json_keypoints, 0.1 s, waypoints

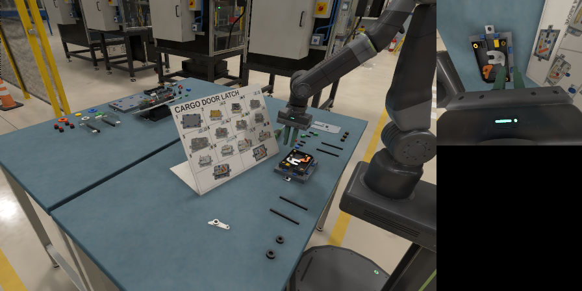R 397 94 98, 0 5 -100, 100 1 0, 15. Base. Camera 141 887 553, 51 -69 -52, -80 -60 2
{"arm": {"points": [397.3, 88.1, 217.8, 379.4, 93.9, 98.0, 414.3, 94.2, 97.9]}, "base": [0.0, 0.0, 0.000]}

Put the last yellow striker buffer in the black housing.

{"arm": {"points": [425.6, 29.8, 217.5, 406.2, 40.0, 98.0, 444.2, 40.4, 97.9]}, "base": [0.1, -0.1, 0.000]}
